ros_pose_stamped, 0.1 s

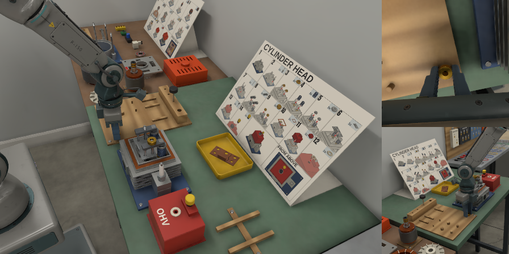R 416 65 823, 0 0 -100, -36 -93 0, 22. Base. Camera 188 -606 1454, 46 59 -66, 81 -58 5
pose: {position: {x: 0.4156, y: 0.0650, z: 0.8226}, orientation: {x: -0.983, y: 0.182, z: -0.001, w: 0.001}}
gripper: {position: 0.0216}
base: {forward: 0.0000, left: 0.0000, turn_left: 0.000}

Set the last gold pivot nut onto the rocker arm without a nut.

pose: {position: {x: 0.4156, y: 0.0651, z: 0.8315}, orientation: {x: -0.983, y: 0.182, z: -0.002, w: 0.001}}
gripper: {position: 0.0092}
base: {forward: -0.0001, left: 0.0000, turn_left: 0.000}
